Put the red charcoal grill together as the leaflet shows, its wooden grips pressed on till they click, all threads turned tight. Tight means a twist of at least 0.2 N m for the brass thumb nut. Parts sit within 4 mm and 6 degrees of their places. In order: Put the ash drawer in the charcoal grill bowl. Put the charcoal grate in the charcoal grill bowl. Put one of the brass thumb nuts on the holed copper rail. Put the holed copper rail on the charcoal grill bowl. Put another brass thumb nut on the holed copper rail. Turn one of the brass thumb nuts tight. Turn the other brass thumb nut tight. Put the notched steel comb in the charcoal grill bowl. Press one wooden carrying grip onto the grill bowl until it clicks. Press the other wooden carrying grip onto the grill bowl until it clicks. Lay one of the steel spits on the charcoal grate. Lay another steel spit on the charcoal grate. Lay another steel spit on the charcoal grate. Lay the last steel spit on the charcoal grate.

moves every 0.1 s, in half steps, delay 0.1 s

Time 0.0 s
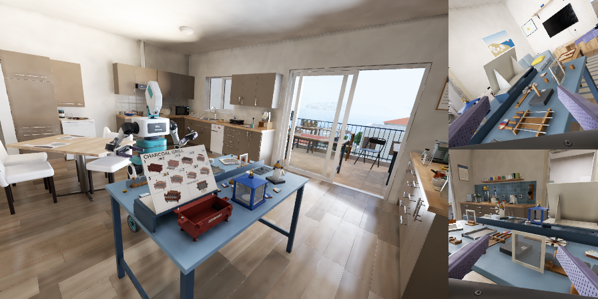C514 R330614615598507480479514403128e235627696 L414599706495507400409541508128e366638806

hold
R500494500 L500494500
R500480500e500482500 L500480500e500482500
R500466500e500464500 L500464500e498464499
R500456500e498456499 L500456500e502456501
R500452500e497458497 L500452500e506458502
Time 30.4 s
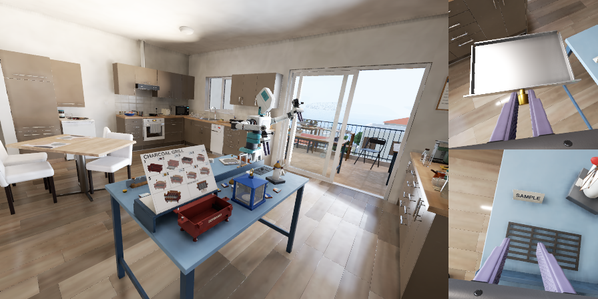C514 R613624690522595480433501426050e531559739 L727542785525586456413500451019e725528873

R452550456501504503500
R465536469
R482518485499502502500
hold
hold
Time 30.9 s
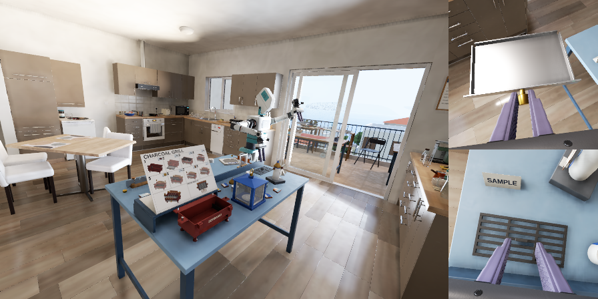C514 R604634681520596481430500428046e531559739 L727542785525587456413500451019e725528873

hold
hold
R503526499
R504556500
R505574498
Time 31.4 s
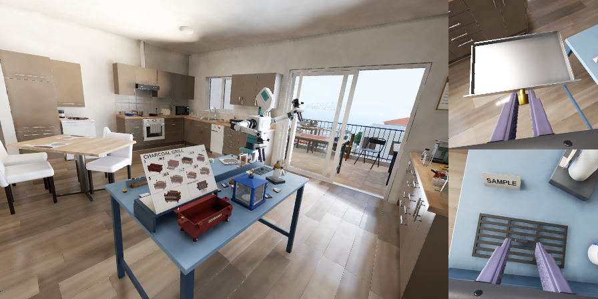C514 R604638681520596481430500428046e532560739 L727542785525586456413500451019e725528873

R508576495
R508564495
R508544495
R503522497
hold
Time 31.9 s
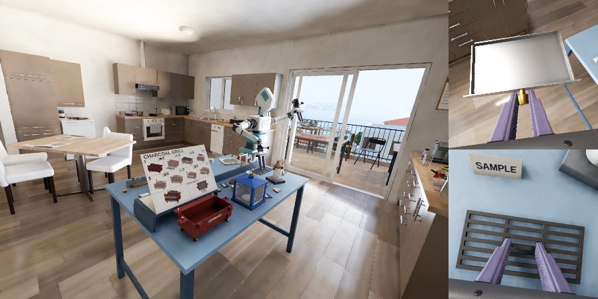C514 R606654680520596481430500428046e536564736 L727542785525587456413500451019e725528873

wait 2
R500500500500500500460
R500500500500500500460
R500500500500500500460
hold
R500500500500500500468
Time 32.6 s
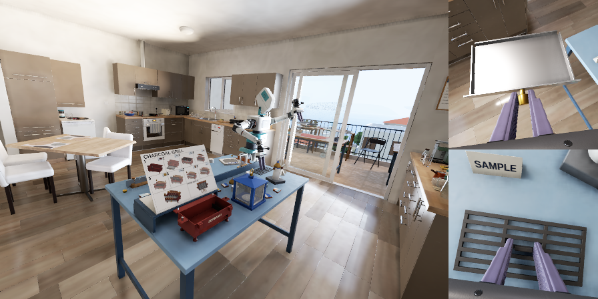C514 R606655680520596481430500428032e536564736 L727542785525587456413500451019e725528873

hold
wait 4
R500472500
R502442501
R509412505498498499500
R517396517
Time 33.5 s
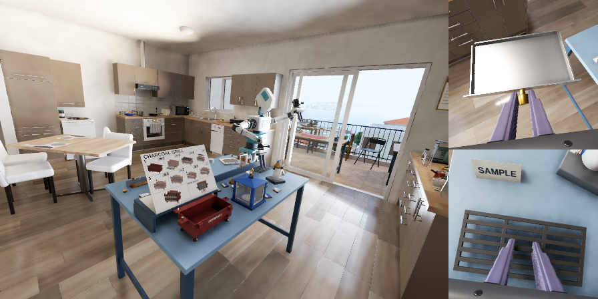C514 R606647680519596481430500428032e535563736 L727543784525587456413500451019e725528873

R535406537500494500500
R554424555501492498500
R561432564501490498500
R562434567501490498500
R562436567500490500500
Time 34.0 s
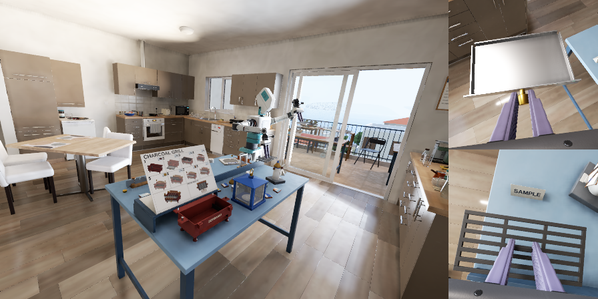C514 R618625693521596483435500424032e535560736 L727543785525587456413500451019e725528873

R562438567500490500500
R562436567501490498500
R564436567501490498500e546492475
R562436567499490497500e554488476 L499498502
R562438567501490498500e563488475
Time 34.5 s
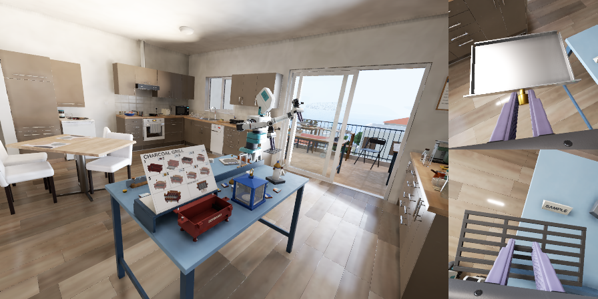C514 R636608712522596484443500418032e546560731 L727542785525587456413500451019e725528873

R562438567500490500500e571486478
R562436567500490500500e576480480
R562436568501490498500
R560438568501490498500
R560438566500490500500
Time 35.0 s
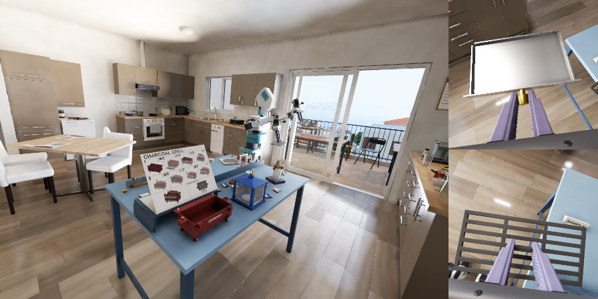C514 R654590732524596487451500413032e571554724 L727543785525587456413500451019e725528873

R560436566501490498500
R562436567501490498500e573442511
R560438568500490500500e566426519
R560436566499490497500e567432526
R559440563499490497500e564444529
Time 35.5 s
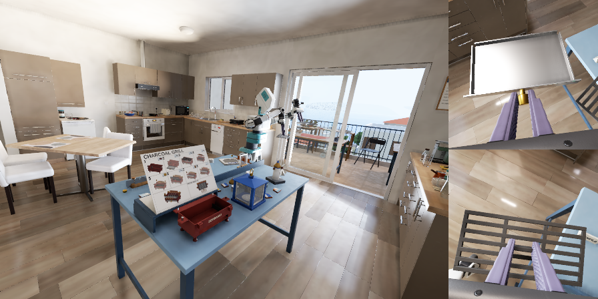C514 R670575749524596489459500409032e589542727 L727542785525587456413500451019e725528873

R547452552501492498500e549450529
R531464537501494498500e527458523
R514478518e510476512
Re502490505
hold
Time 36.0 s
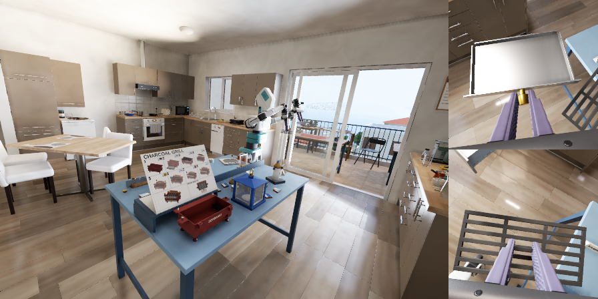C514 R679565760526596490464500407032e600530733 L727542785525587456413500451019e725528873

hold
hold
B502500500
B507500500
B514500500
B520500500
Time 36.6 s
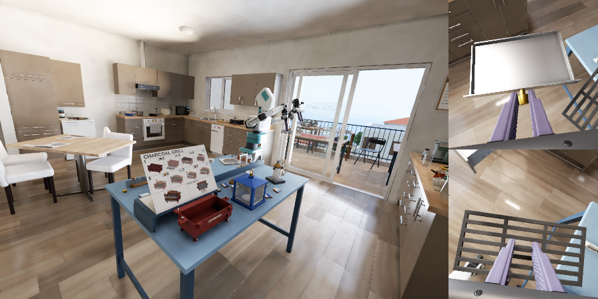C514 R680565758526596490464500407032e602530731 L728542784525586456413500451019e727528871

B525500500
B530500499
B535500499
B539500500
B544500500
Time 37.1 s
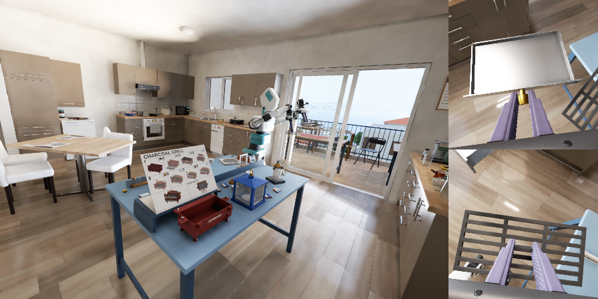C514 R691565749526596490464500407032e612530723 L739542774525586456413500451019e737528863

B548500499
B552500499
B556500499
B559500499
B562500499
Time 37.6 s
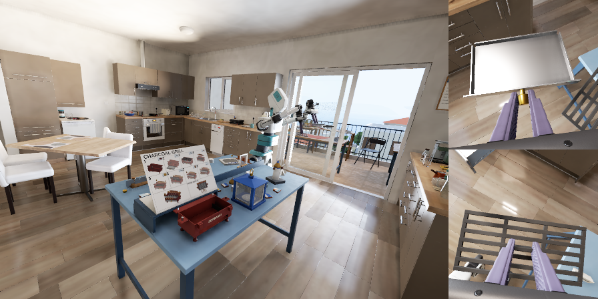C514 R711565730526596490464500407032e633530705 L759542756524586456413500451019e758528844

B565500499
B567500499
B569500499
B570500499
B571500499
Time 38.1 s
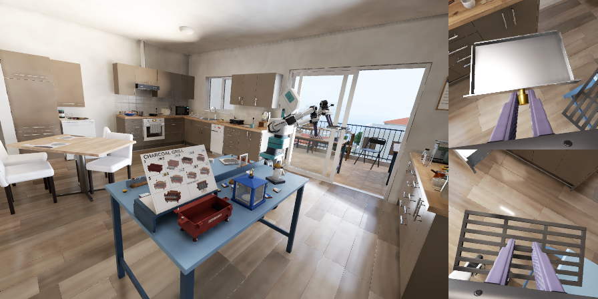C514 R739566706526596490463500407032e660530680 L787542731524587456413500451019e786528819

B572500499
B572500499
B572500499
B571500499
B570500499
